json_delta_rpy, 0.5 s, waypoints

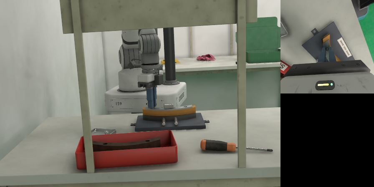R 419 188 925, -1 -1 -100, -96 27 1, 9. Camera 1737 568 1255, -93 -30 -21, -29 95 -6

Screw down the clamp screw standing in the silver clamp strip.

{"arm": {"position": {"x": 0.1, "y": 1.3, "z": -0.4}, "rotation": {"roll": 0.2, "pitch": -1.0, "yaw": -71.3}, "grip": 0.00}}
